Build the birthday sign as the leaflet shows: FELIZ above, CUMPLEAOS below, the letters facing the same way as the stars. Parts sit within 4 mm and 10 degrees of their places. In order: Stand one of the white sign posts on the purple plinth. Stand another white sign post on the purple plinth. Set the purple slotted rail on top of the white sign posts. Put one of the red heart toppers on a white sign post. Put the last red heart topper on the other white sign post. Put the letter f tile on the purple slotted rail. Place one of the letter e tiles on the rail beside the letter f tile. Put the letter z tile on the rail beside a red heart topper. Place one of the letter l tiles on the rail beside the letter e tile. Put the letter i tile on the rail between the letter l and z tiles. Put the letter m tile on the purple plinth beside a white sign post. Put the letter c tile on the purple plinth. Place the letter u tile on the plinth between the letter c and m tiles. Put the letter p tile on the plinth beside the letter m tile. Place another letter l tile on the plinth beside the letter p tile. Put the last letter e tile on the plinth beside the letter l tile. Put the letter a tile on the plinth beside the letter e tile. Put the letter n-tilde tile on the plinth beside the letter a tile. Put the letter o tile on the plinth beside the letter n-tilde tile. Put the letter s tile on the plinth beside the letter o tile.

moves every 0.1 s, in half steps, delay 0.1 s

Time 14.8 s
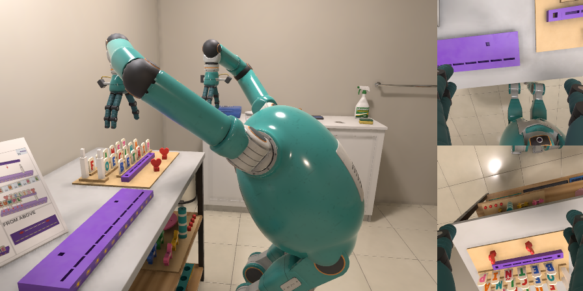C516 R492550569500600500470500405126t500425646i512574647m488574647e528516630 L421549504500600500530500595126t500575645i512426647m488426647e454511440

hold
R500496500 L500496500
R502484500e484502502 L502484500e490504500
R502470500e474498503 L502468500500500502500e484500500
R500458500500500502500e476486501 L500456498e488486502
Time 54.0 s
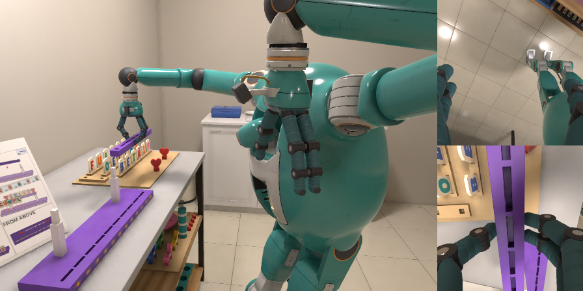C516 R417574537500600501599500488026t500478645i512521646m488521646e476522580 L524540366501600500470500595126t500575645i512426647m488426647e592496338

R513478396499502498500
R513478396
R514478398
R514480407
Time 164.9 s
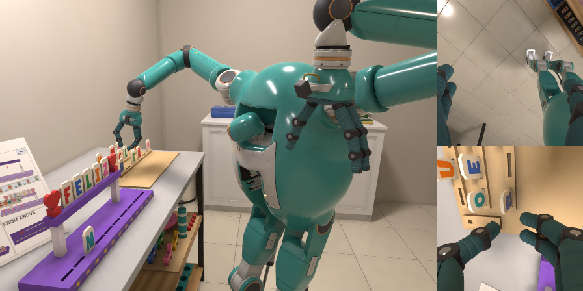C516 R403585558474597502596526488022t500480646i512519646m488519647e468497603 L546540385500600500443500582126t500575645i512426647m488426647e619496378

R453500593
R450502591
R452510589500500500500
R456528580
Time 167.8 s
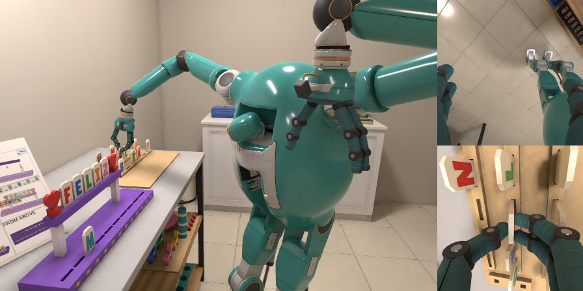C516 R389598590476597503596524487001t500492645i512511646m488510647e465501602 L546540385500600500443500582126t500575645i512426647m488426647e619496378

R504460497
R502446489
R504432481500500502500e524482510
R508428456
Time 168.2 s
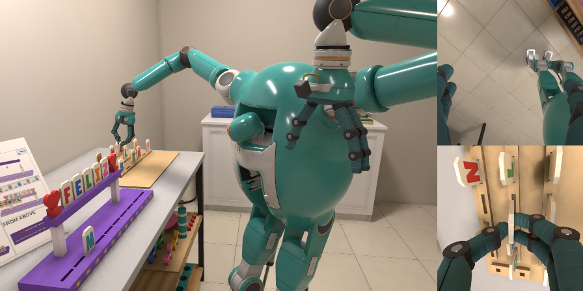C516 R389588588476597503596524487001t500492645i512511646m488510647e469497604 L546540385500600500443500582126t500575645i512426647m488426647e619496378

R509436433
R511458418500500500500
R513474408
R513486402
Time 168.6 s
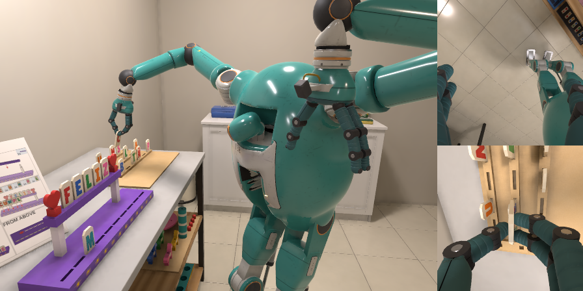C516 R392576573475597503596525488001t500492645i512511646m488510647e469496603 L546540385500600500443500582126t500575645i512426647m488426647e619496378

R513490400500500502500
R513494400
R513494400
R513494400
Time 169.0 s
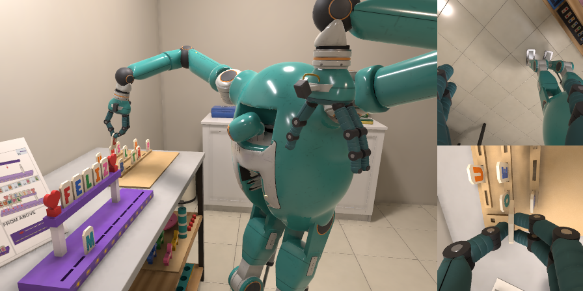C516 R395574552474596504596526488001t500492645i512511646m488510647e461501599 L546540385500600500443500582126t500575645i512426647m488426647e619496378

R513494400500500502500
R513492400
R515492399
R515494401e448522441
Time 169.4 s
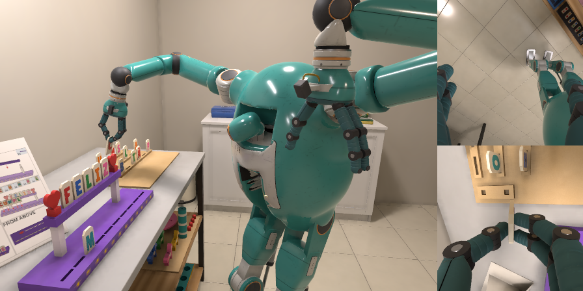C516 R398572530473596504595527488001t500492645i512511646m488510647e449508590 L546540385500600500443500582126t500575645i512426647m488426647e619496378

R513494402498500502500
R511494410
R511494422
R509496441
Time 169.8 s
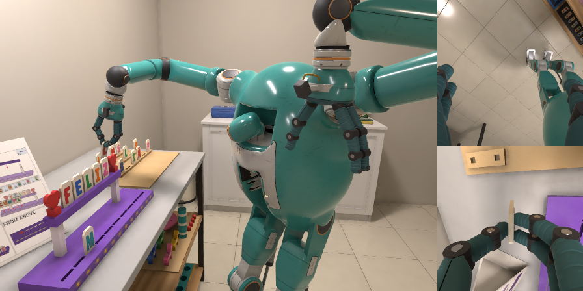C516 R400571510472596503595528488001t500492645i512511646m488510647e440512577 L546540385500600500443500582126t500575645i512426647m488426647e619496378

R505496460
R502498481
hold
hold
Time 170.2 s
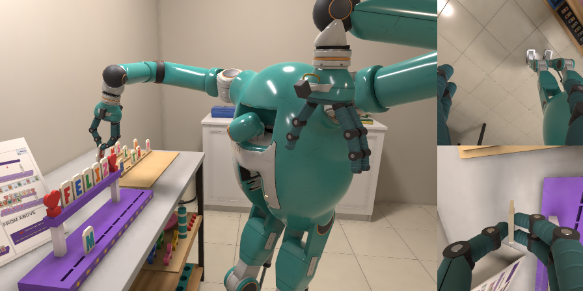C516 R401570502472596503595528488001t500492645i512511646m488510647e438513572 L546540385500600500443500582126t500575645i512426647m488426647e619496378

B501500500
B509504499
B523511498
B536517497
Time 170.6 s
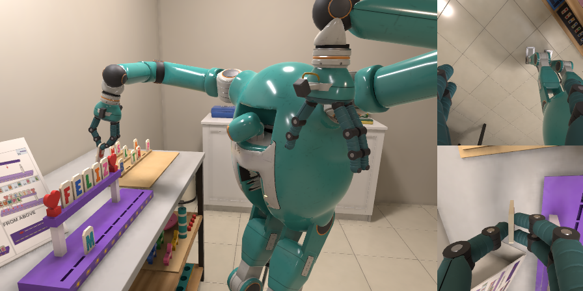C516 R400570500472596502595528487001t500492645i512511646m488510647e436513569 L544539382500600500444500583126t500575645i512426647m488426647e616496374

B541519497
R496504493502500500500 B539518497
B528513497
B512506498
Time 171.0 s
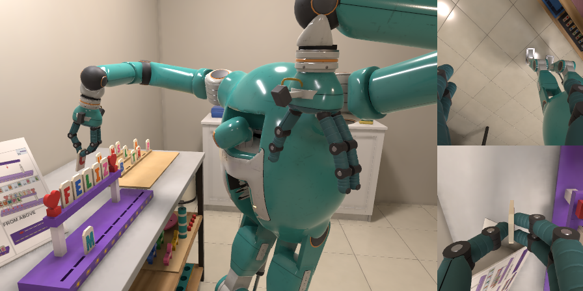C516 R390571484472596504595528487001t500492645i512511646m488510647e427513554 L532540364501600501444500583126t500575645i512426647m488426647e606496358

hold
R506496509
hold
Rt500507498i500492497
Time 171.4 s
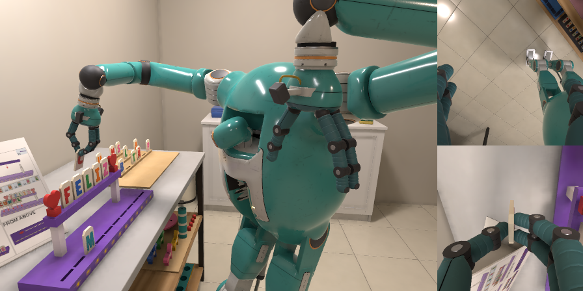C516 R391570485472596504595528486001t500492645i512511646m488510647e427513555 L533539366500600500445500583126t500575645i512426647m488426647e606496358

hold
hold
hold
hold
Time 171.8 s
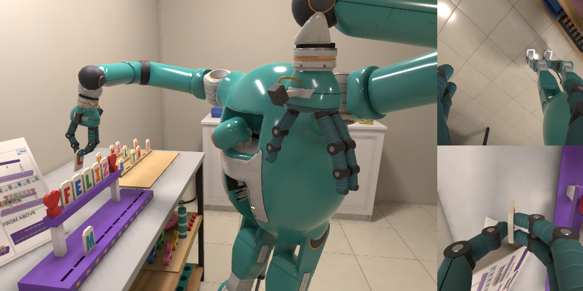C516 R390570485472596504595528487001t500491646i512511646m488510647e427513554 L533540365500600500445500583126t500575645i512426647m488426647e606496358

hold
R501494484
R503488467
R507480443
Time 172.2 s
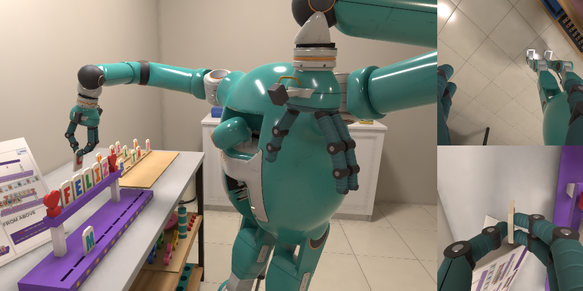C516 R390569481472596504595528487001t500491646i512511646m488510647e426513551 L533540365500600500445500583126t500575645i512426647m488426647e606496357

R509476427
R508472412500500502500
R509468404
R512468401
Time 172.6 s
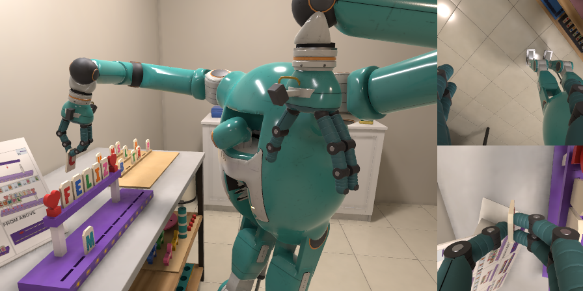C516 R392562461471596504595529487001t500491646i512511646m488510647e421514534 L533540365500600500445500583126t500575645i512426647m488426647e606496357

R516468403
R523470403
R529470404
R536470409500500502500e512480410
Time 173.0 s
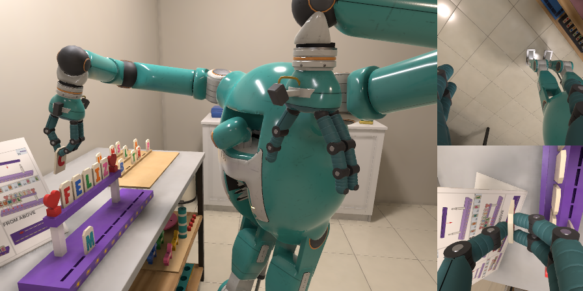C516 R397556442471596504595529486001t500491646i512511646m488510647e420512513 L533540365500600500445500583126t500575645i512426647m488426647e606496357

R542472409e519478412
R549474412e523482414
R556476415498498502500e528474419
R558478416e535464421
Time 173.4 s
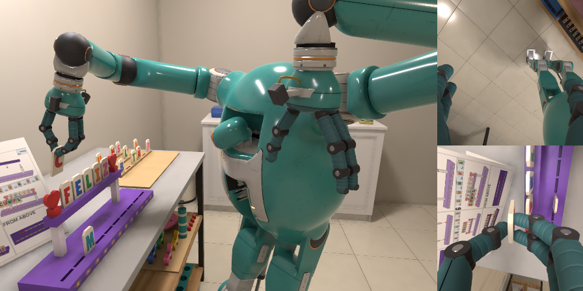C516 R407551423470595504594530487001t500491646i512511646m488510647e425507494 L533540365501600500445500583126t500575645i512426647m488426647e606496357

R559476418e541470420
R559478418e548482416
R559486418e552490418
R553510420500500502500
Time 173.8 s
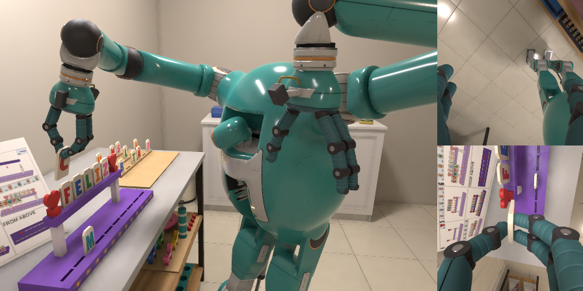C516 R420546405470595504594531487001t500491646i512511646m488510647e436502476 L533540365500600500445500583126t500575645i512426647m488426647e606496358

R542542428
R524568450
R505590474
R492602491498500502500
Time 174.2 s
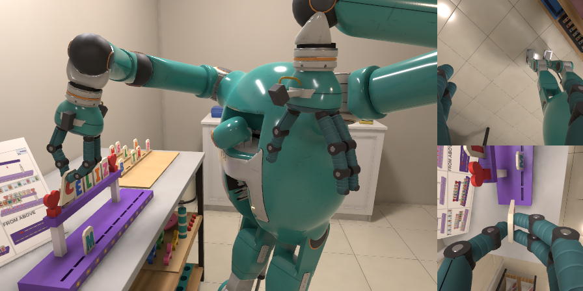C516 R426560394469595505594531487001t500491646i512511646m488510647e443510466 L533540365500600500445500583126t500575645i512426647m488426647e606496357

R485602499
R484602501e491550504
R484600501e494556501
R486592503
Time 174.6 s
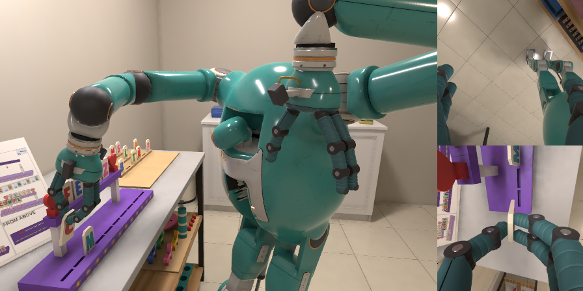C516 R422582394468595504594532487001t500491646i512510646m488510647e441522466 L533540365500600500445500583126t500575645i512426647m488426647e606496357

R488580502
R490560502
R494542501500500502500
R498520500
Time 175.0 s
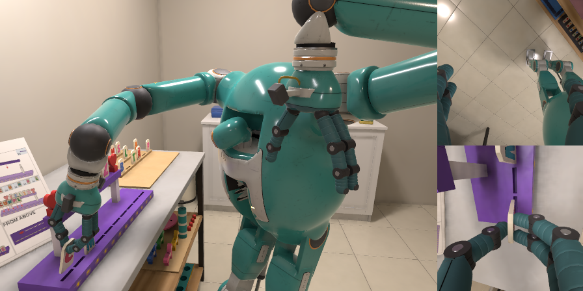C516 R420596394467594504594533487002t500491646i512510646m488510647e442530466 L533540365500600500445500583126t500575645i512426647m488426647e606496357

R500506500
hold
hold
R498502500500494500500
R496504503500492500500
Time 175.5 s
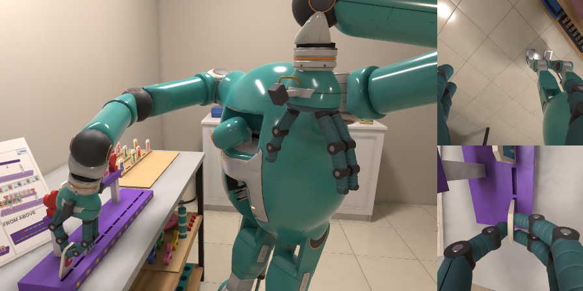C516 R420596394467594504594533489001t500491646i512510646m488510647e441531466 L533540365500600500445500583126t500575645i512426647m488426647e606496357

R498506502500494500500
R502506500
R504506499
R506506499
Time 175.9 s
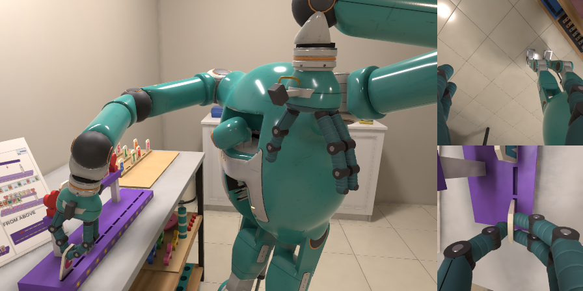C516 R421598394467594503594533491001t500491646i512510646m488510647e441531467 L533540365500600500445500583126t500575645i512426647m488426647e606496357

R506506499
R502506500t500508496
R492504502
R482504504
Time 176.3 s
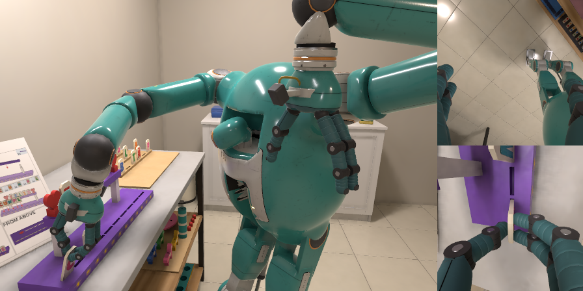C516 R421599394467594503594533491001t500491646i512510646m488510647e441532466 L533540365500600500445500583126t500575645i512426647m488426647e606496357

R480504504
R484506503
R488508500
R490510500
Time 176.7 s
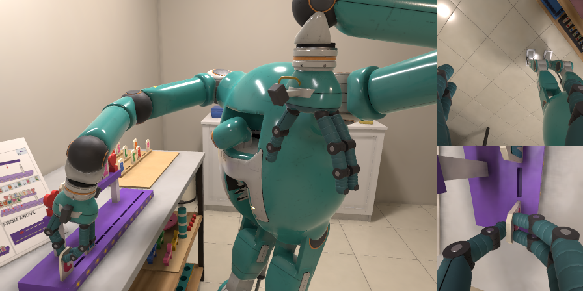C516 R417600395467594503594533491002t500490646i512510646m488509646e441533467 L533540365500600500445500583126t500575645i512426647m488426647e606496357

Rm500494498
hold
hold
Rt500507497i500496499m500496499
R498500500t500502499i500498500m500498500
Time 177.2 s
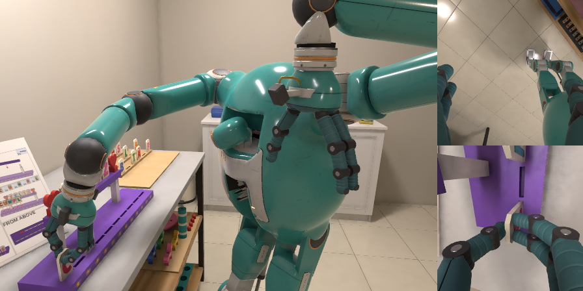C516 R417601395467594503594533491002t500490646i512510646m488509646e441533467 L533540365500600500445500583126t500575645i512426647m488426647e606496357

Rt500499500i500501500m500501500
Rt500498500i500502500m500502500
R500498500t500497500i500504500m500504500
R500494500t500496500i500505500m500505500
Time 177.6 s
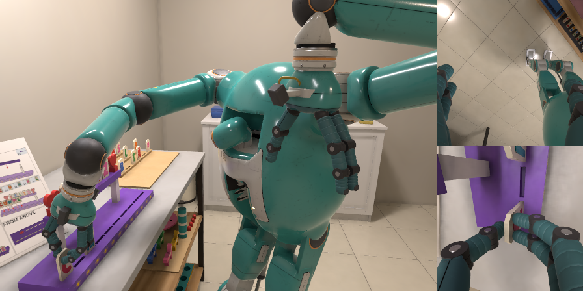C516 R417601395467594503594533491007t500487646i512512646m488511646e441533467 L533540365500600500445500583126t500575645i512426647m488426647e606496357

R504480499t500492499i500508500m500508500
R506462499i500505500m500506500
R510436498t500496499
R514418497500500498500
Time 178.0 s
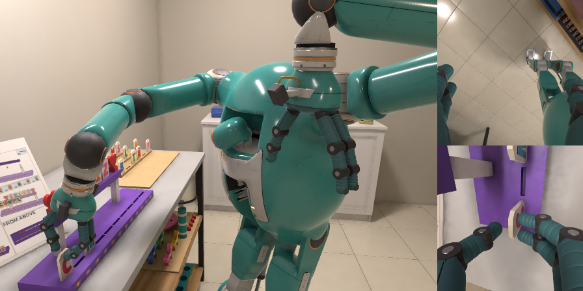C516 R417595395467594503594533491021t500480646i512518646m488518646e440529467 L533540365500600500445500583126t500575645i512426647m488426647e606496357

R516402497
R516394499e500436500
R516392499
R515392503500502498500
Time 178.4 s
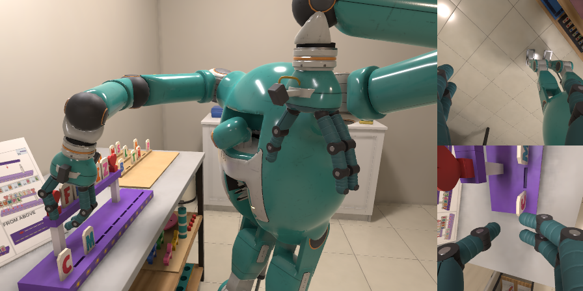C516 R421573394467595502594533491022t500480645i512518646m488519647e440516468 L533540365500600500445500583126t500575645i512426647m488426647e606496357

R510398520
R501408543502500498500
R486440570
R476474593e447484587
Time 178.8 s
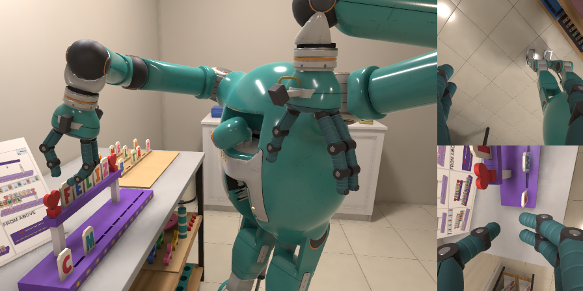C516 R422552401469595502594532491022t500480645i512518646m488519647e435507475 L533540365500600500445500583126t500575645i512426647m488426647e606496357

R470500602e445494599
R468514603500502498500e454488604
R466522603e463492606
R466522603e471502604
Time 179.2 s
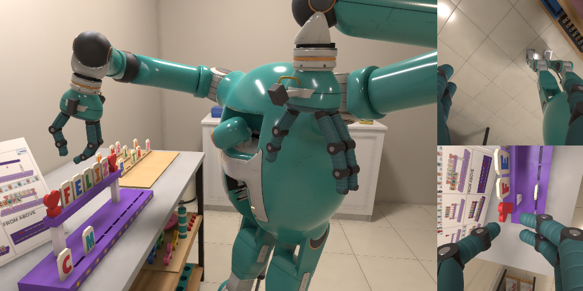C516 R416553423469595502595531490022t500480645i512518646m488519647e425505498 L533540365500600500445500583126t500575645i512426647m488426647e606496358

R466522603502500498500e477508603
R466522603
R468522603
R468520603500502498500
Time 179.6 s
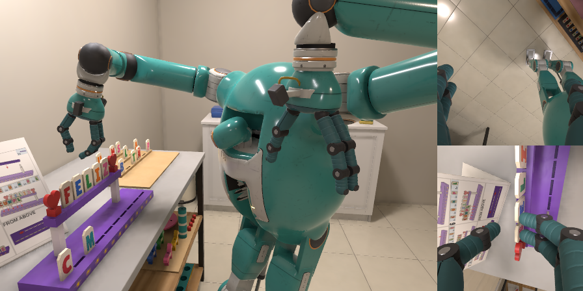C516 R408557445470595503595530490022t500480645i512518646m488519647e421507521 L533540365500600500445500583126t500575645i512426647m488426647e606496357

R468522603
R466522603502500498500
R466520601
R468520603
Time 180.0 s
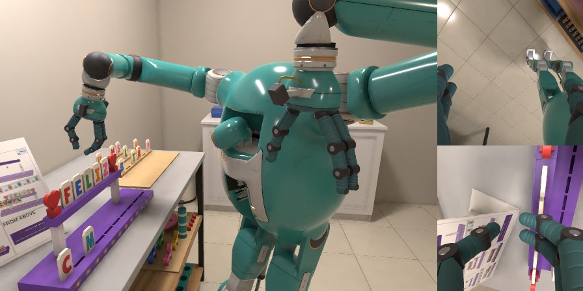C516 R401562468471596503595529490022t500480645i512518646m488519647e424508543 L533540365500600500445500583126t500575645i512426647m488426647e606496358

R469522605500502498500
R466522603
R466522603502500498500
R468522603
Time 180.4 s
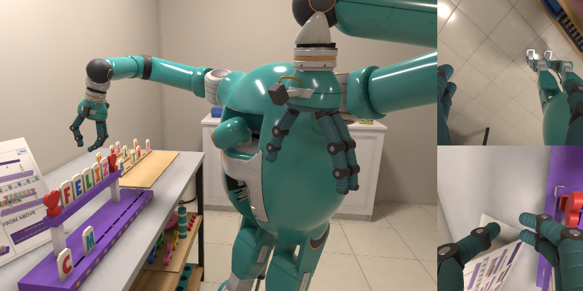C516 R394567490472596502595528489022t500480645i512518646m488519647e432507562 L533540365500600500445500583126t500575645i512426647m488426647e606496358

R468520603
R468520603
R468522603500500498500
R469522605
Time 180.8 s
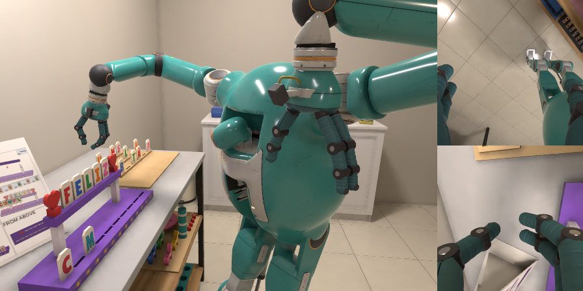C516 R387572515474596503596527489022t500480645i512518646m488519647e443504575 L533540365500600500445500583126t500575645i512426647m488426647e606496358

R468522603
R468520603500502500500
R466520603500502498500
R468522603
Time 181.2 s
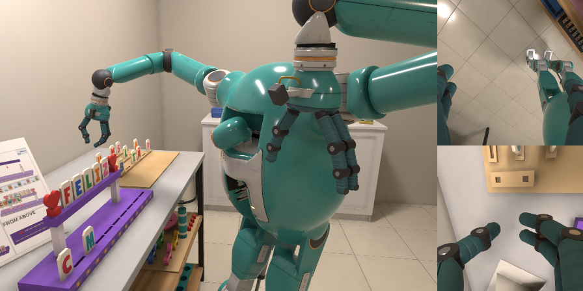C516 R381576535474597503596526489022t500480645i512518646m488519647e451501581 L533540365500600500445500583126t500575645i512426647m488426647e606496357

R468522603
R468522603
R468524601500500500500
R469530598500500498500
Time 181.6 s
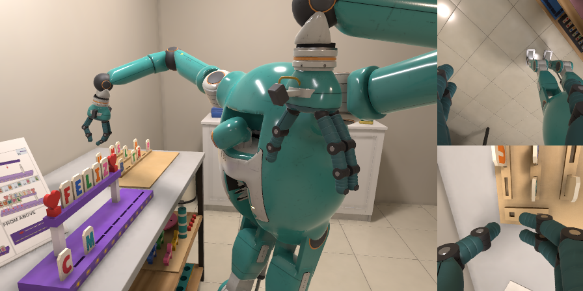C516 R374581557475597503596525488022t500480645i512518646m488519647e453500583 L533540365500600500445500583126t500575645i512426647m488426647e606496357

R472544590
R476558572
R485562546
R494558520
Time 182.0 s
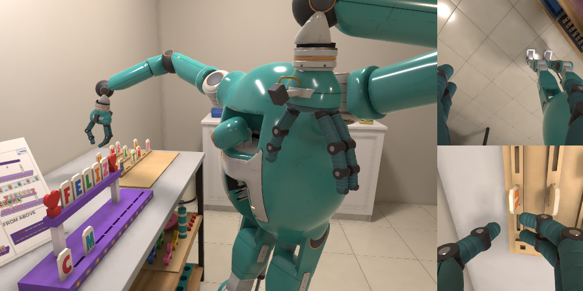C516 R368591575476597502596524488022t500480645i512518646m488519647e450505582 L533540365500600500445500583126t500575645i512426647m488426647e606496357

R499548504
R500538500
R500522500
R500508500
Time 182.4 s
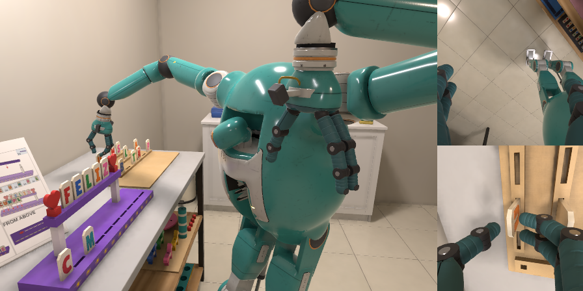C516 R367601576476597503596524488022t500480645i512518646m488519647e447509581 L533540365500600500445500583126t500575645i512426647m488426647e606496357

hold
hold
R500502500t500504500i500497500m500496500
R500506500t500505500i500496500m500495500
Rm500495500
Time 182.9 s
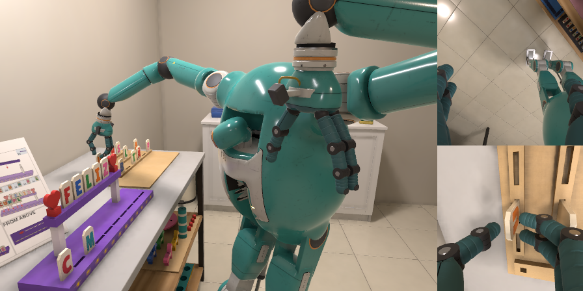C516 R368602576476597503596524488018t500481645i512517646m488517647e447509581 L533540365500600500445500583126t500575645i512426647m488426647e606496357

R500502500t500505500i500496500m500495500
Rt500505500i500496500m500495500
Rt500505500i500496500m500495500
Rt500505500i500496500m500495500
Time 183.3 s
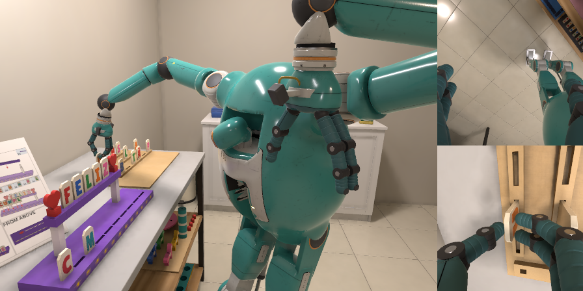C516 R368602576476597503596524488007t500488645i512513646m488511647e447509581 L533540365500600500445500583126t500575645i512426647m488426647e606496357

Rt500505500i500496500m500495500
R502496500t500499500i500496501m500500499
R504490499t500503498i500499499m500497498
R506486499t500507496i500497498m500494497
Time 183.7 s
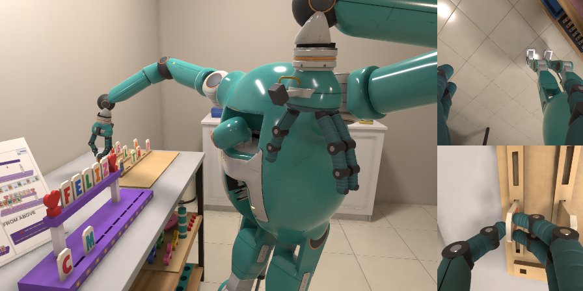C516 R368601576476597503596524488004t500488646i512510647m488510647e448509581 L533540365500600500445500583126t500575645i512426647m488426647e606496357

R510486500t500511495i500496497m500492497
R514482499t500509496
R514476499t500508497i500494498
R510468498
